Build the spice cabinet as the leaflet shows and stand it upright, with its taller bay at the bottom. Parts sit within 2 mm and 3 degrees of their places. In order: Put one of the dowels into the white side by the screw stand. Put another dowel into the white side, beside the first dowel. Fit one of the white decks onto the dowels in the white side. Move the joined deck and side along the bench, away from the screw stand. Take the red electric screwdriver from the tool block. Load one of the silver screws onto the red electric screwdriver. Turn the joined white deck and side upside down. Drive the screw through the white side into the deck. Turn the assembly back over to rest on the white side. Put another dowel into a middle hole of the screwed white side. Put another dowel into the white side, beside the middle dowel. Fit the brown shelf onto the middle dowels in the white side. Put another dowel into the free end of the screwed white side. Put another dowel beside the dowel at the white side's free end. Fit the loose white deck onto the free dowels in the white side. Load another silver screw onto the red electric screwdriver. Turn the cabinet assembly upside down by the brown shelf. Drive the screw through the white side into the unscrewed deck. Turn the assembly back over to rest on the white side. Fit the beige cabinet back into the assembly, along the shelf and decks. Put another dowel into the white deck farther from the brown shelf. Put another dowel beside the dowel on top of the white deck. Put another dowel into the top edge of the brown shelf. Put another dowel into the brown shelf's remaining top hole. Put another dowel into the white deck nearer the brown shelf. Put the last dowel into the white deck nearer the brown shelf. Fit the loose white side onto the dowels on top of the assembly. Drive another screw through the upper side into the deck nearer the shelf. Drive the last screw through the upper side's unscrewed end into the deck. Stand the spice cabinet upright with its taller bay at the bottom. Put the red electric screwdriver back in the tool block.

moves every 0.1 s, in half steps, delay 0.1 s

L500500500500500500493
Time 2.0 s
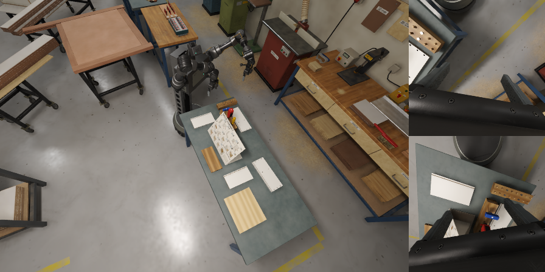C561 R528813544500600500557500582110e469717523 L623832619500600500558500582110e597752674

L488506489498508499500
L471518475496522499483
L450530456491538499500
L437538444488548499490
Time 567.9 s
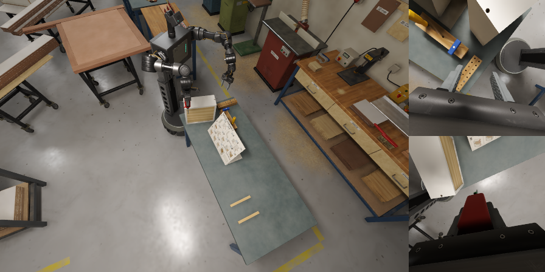C561 R478768472500600499527499404042e418691487 L560810558482596479424500565060e555731632

L493496497 B505501511
R493496500 L493498497 B511501522
R500498500 L500498500 B521501541
L512506505 B530502554
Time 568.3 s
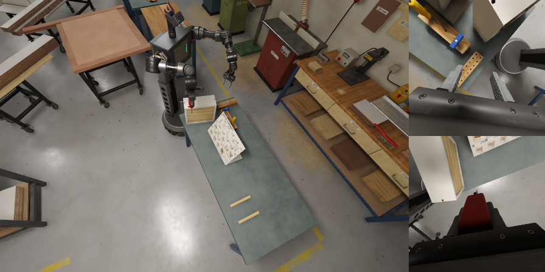C561 R486767473501600499532499405042e431691485 L564808563484596478420500561060e558730638

L519508506 B535502563
R518500505 B537502565
B533502559
B527502550
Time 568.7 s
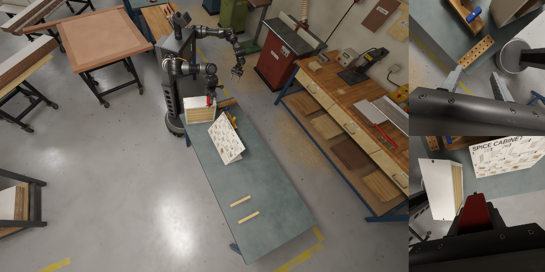C561 R530768481500600499548500413042e471691483 L589810584487596476411499545060e567731657

B518501535
R484494500 B509501516
R487496497 L491496498
L492498494
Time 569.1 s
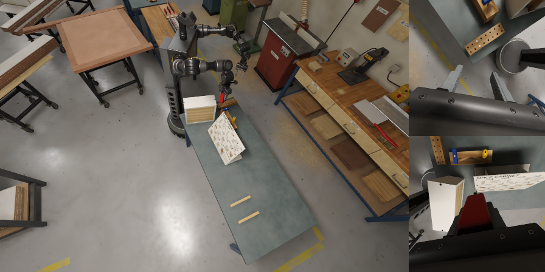C561 R547768488500600499555499417042e483691483 L597809595489596474407500538060e570731663

L495498495
hold
hold
hold
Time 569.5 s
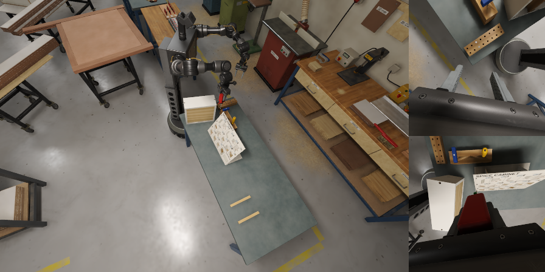C561 R545768487501600500555499417042e483691483 L596809594490596475407500538060e569731663

hold
hold
hold
hold
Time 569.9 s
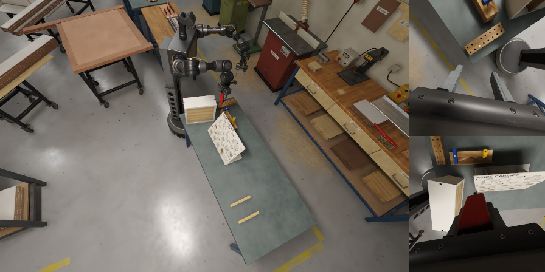C561 R546768487501600499556499417042e484691483 L596809595490596475407500538060e569731663

R525482519496506501500 L477502481486506501500
R552470537492512500500 L451504458470514505500
R578464559487518499500 L426512440456518506500
R588474576487522499500 L414518432448518508497
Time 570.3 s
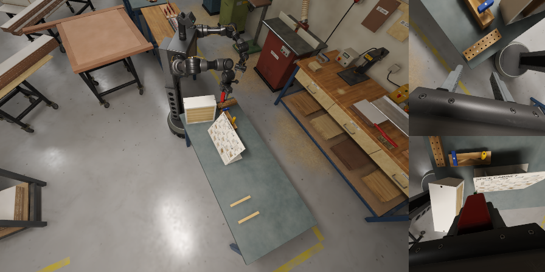C561 R552764491500600496551497414042e492688491 L590810589486592464410503543060e571736670

R589500588489522498500 L400530425443514510500
R583528589491522498500 L394538425441508510500
R571550590493518498500 L391548430441500512494
R559560591497516497500 L393550433442494514488
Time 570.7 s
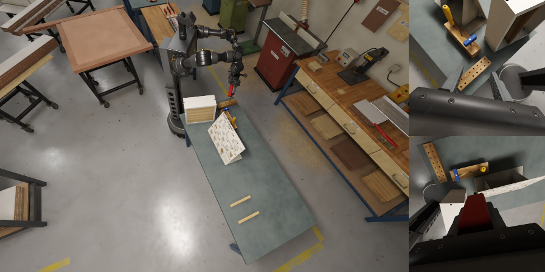C561 R571767510500599489536489407042e510691506 L569817573477569431413516546051e571759681

R550570595499516496500 L393554441442486516500
R542574597501516496500 L397554449443480518497
R534580597503514497500 L401560456447472519500
R525580597503512497500 L409564462451468520500
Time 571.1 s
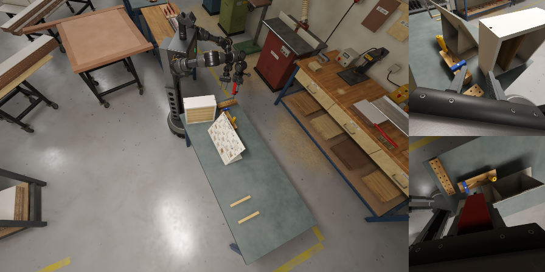C561 R579780527501599488527488404042e522700515 L551827563479540411407520531042e560792688

R519584594504512499500e547552542 L415578471456462521500
R514586593506512499500e545554543 L425588479460460522500
R507590591506512499500e542560537 L435596487468460522500
R505592589506510499500e539564536 L444592491474464519500
